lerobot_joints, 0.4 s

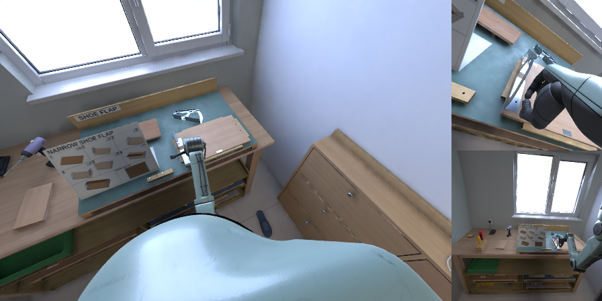R joints 13 15 97 5 -75 -3, 666 -92 84, 1 5 -100, 99 -14 0, 0, tips 23 44 129, 25 66 131, 8 54 76, -13 52 68. Torso joints 752. Base. Head -26 54. Camera 97 -33 863, 53 -26 -81, -44 -90 0
{"j1.pos": 12.9, "j2.pos": 14.7, "j3.pos": 96.8, "j4.pos": 5.4, "j5.pos": -74.8, "j6.pos": -3.4, "grip.pos": 0, "thumb_x.pos": 22.5, "thumb_y.pos": 44.0, "thumb_z.pos": 129.1, "index_x.pos": 24.7, "index_y.pos": 65.8, "index_z.pos": 131.1, "middle_x.pos": 8.2, "middle_y.pos": 53.8, "middle_z.pos": 76.0, "ring_x.pos": -13.4, "ring_y.pos": 51.9, "ring_z.pos": 67.7, "t1.pos": 751.8, "forward.pos": 0.0, "left.pos": 0.0, "turn_left.pos": 0.0, "pan.pos": -26.1, "tilt.pos": 53.6}

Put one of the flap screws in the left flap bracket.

{"j1.pos": 12.0, "j2.pos": 14.1, "j3.pos": 96.5, "j4.pos": 4.9, "j5.pos": -73.4, "j6.pos": -2.7, "grip.pos": 0, "thumb_x.pos": 22.5, "thumb_y.pos": 47.0, "thumb_z.pos": 128.1, "index_x.pos": 25.7, "index_y.pos": 61.8, "index_z.pos": 129.1, "middle_x.pos": 8.1, "middle_y.pos": 53.9, "middle_z.pos": 76.5, "ring_x.pos": -13.3, "ring_y.pos": 51.4, "ring_z.pos": 68.5, "t1.pos": 751.9, "forward.pos": 0.1, "left.pos": 0.0, "turn_left.pos": 0.0, "pan.pos": -26.1, "tilt.pos": 53.6}
